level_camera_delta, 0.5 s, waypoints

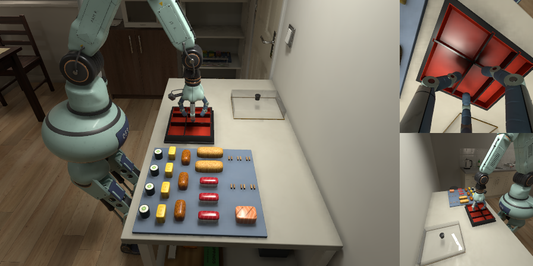R -28 575 845, -1 100 0, 2 0 100, 51, tips 0 -19 147, 35 20 147, -35 20 147. Base. Camera 641, 0 62 79, 100 0 0

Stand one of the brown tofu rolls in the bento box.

R494493457500531500506t500500500i504502500m496502500 B500500500
